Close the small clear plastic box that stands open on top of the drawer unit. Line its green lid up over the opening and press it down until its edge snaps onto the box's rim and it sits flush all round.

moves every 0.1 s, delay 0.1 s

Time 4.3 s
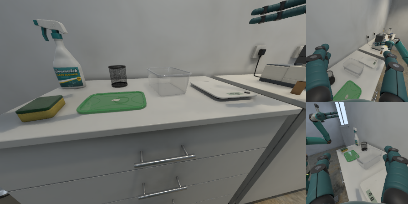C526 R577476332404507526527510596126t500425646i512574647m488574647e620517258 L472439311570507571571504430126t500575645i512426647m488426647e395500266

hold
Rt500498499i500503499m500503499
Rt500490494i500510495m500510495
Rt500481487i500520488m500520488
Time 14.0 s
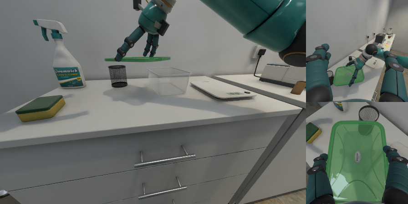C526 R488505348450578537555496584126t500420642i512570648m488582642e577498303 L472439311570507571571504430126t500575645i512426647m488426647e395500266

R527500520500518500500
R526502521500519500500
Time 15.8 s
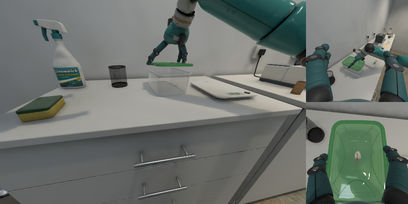C526 R515512369480581555594500535126t500420642i512570648m488582642e583499301 L472439311570507571571504430126t500575645i512426647m488426647e395500266

R500507499
R500506499
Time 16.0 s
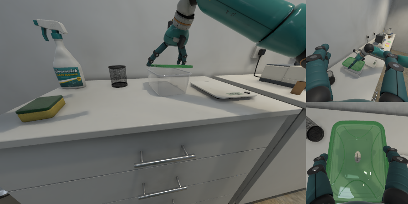C526 R515514369479582554594501535126t500420642i512570648m488582642e583500300 L472439311570507571571504430126t500575645i512426647m488426647e395500266

R500504498t500504502m500492504
R501503496
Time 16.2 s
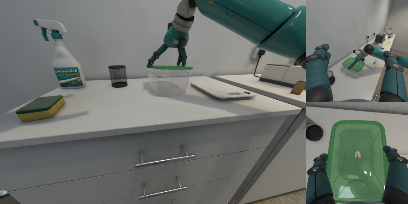C526 R515515368479582554594501535126t500420642i512570648m488582642e584500300 L472439311570507571571504430126t500575645i512426647m488426647e395500266

R500503496502501501500
R498504497503501501500
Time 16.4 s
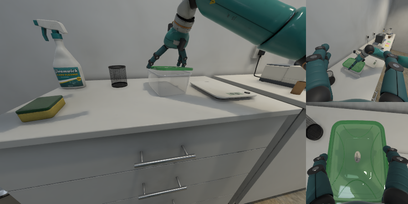C526 R515515367479581554594501535126t500419642i512570648m488582643e584501300 L472439311570507571571504430126t500575645i512426647m488426647e395500266

R497505498504500499500
R498506499505500497500
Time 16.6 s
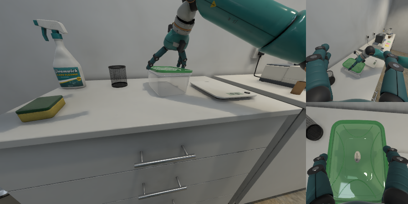C526 R515516367479580557594500534126t500419642i512570648m488582643e585502299 L472439311570507571571504430126t500575645i512426647m488426647e395500266

R499507499505500498500
R500507499
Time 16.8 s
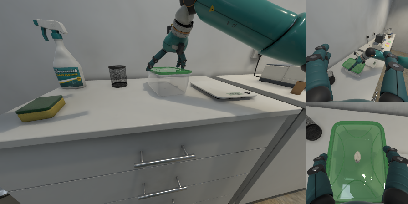C526 R514517367481578560594497534126t500419642i512570648m488582642e585503298 L472439311570507571571504430126t500575645i512426647m488426647e395500266

R501508500501500500500
R501509500
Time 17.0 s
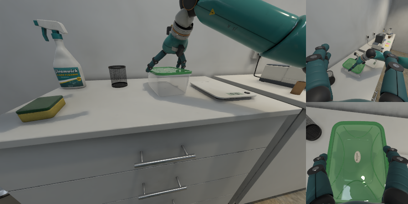C526 R514518367481576562594496534126t500419642i512570648m488583642e586504298 L472439311570507571571504430126t500575645i512426647m488426647e395500266

R500508501
hold
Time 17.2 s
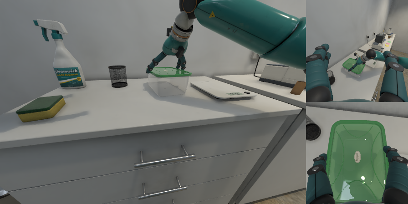C526 R515519367481576562594496534126t500419642i512570648m488583642e586504297 L472439311570507571571504430126t500575645i512426647m488426647e395501266

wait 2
R500503500t500502501m500496502
R500502500t500499500i500499500m500499500
R500500501t500498499i500502500m500501499
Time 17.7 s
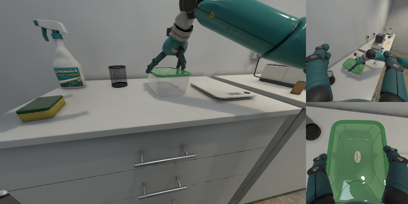C526 R514519367481576562594496534126t500418642i512571647m488583642e586504298 L472439311570507571571504430126t500575645i512426647m488426647e395501267

R500499500t500497498i500503499m500503498
R500498500t500497497i500505498m500504497
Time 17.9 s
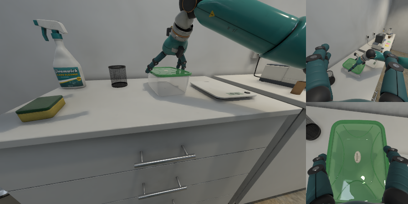C526 R514519367481577561594496534126t500417641i512572647m488584641e586504298 L472439311570507571571504430126t500575645i512426647m488426647e395500266

R501496500t500494495i500512493m500507495
R501494500t500492494i500516490m500507494
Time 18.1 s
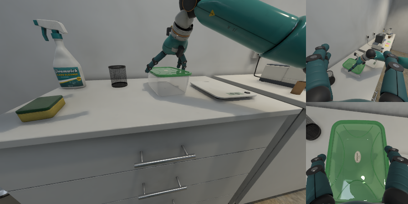C526 R514518367481577561594496534126t500415640i512574646m488586640e586504298 L472439311570507571571504430126t500575645i512426647m488426647e395500266

R500491500t500494496m500503498
R500487499t500497498
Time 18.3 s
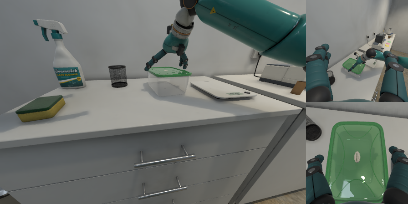C526 R515517367481577561594496534126t500410636i512584640m488590636e586503298 L472439311570507571571504430126t500575645i512426647m488426647e395500266

R501482498m500499501
R502478495e498493504
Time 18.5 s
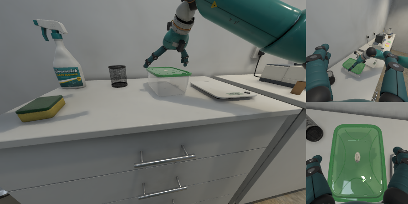C526 R515514366481577561594496534126t500409635i512589637m488591636e586502299 L472439311570507571571504430126t500575645i512426647m488426647e395500266

R502475491m500499500
R504473486t500501501
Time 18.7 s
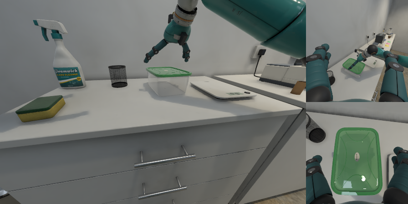C526 R515509365481577561594496534126t500409635i512589637m488590637e585500299 L472439311570507571571504430126t500575645i512426647m488426647e395500266

R506471484e508482504
R506476481e512479503
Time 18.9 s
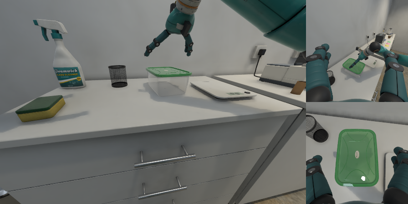C526 R516502362481576562594496534126t500409635i512589637m488589637e586498300 L472439311570507571571504430126t500575645i512426647m488426647e395500266

R506480481e511482502
R505485483e511484501
